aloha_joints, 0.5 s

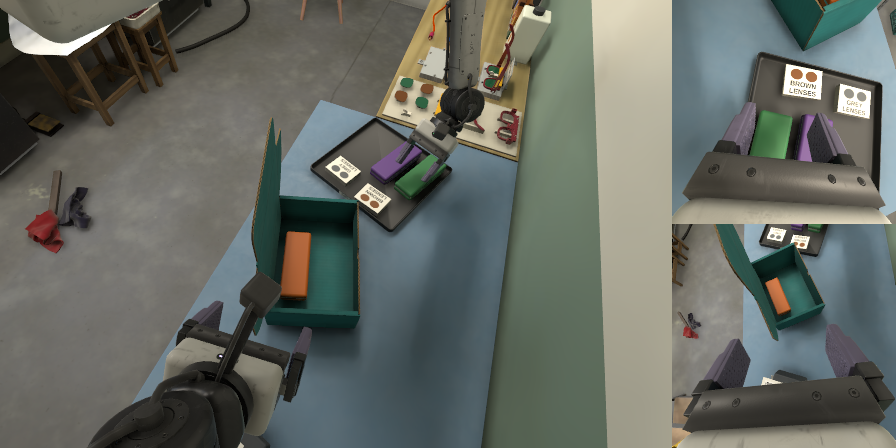R joints 28 63 -73 124 -90 48 -71, 251 -175 317, -26 67 -70, 93 36 0, 94. L joints 13 58 -77 74 -43 41 -133, 217 362 90, -10 -70 -70, -99 9 5, 65. Torso joints 682. Base. Camera 358 -226 723, -26 46 -85, 80 59 8
[0.230, 1.014, -1.351, 1.284, -0.758, 0.722, -2.317, 0.69, 0.484, 1.101, -1.268, 2.165, -1.567, 0.846, -1.235, 1.00, 0.682, 0.000, 0.000, 0.000]

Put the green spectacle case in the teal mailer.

[0.238, 0.941, -1.286, 1.008, -0.736, 0.917, -2.520, 0.69, 0.484, 1.101, -1.269, 2.165, -1.567, 0.845, -1.235, 1.00, 0.682, 0.000, 0.000, 0.000]
